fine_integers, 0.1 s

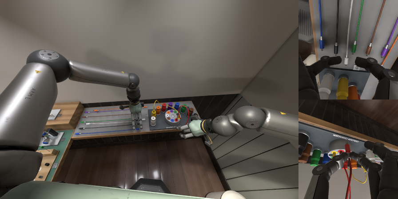R 446 -178 971, 41 34 -84, -63 77 0, 1, tips 0 -9 145, 23 41 147, 0 10 147, -23 41 147. L 542 128 909, 0 0 -100, 97 23 0, 25, tips 0 22 129, 23 -103 129, 0 -20 131, -23 -102 129. Base. Camera 135 5 1512, 69 6 -72, 8 -100 0
44576,-17807,97104,-8697,24461,2588,135,0,-917,14509,2303,4147,14702,0,987,14750,-2303,4135,14680,54150,12768,90891,-19513,-24581,-47,2504,0,2239,12897,2303,-10260,12924,0,-2035,13069,-2303,-10245,12915,0,0,0

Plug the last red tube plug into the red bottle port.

46038,-16318,101419,-8690,24487,2555,0,0,-98,14196,2303,4130,14700,0,-238,14247,-2303,4104,14678,54170,12798,90873,-19520,-24590,-19,2521,0,2264,12932,2303,-10262,12940,0,-2025,13077,-2303,-10203,12962,0,7,4
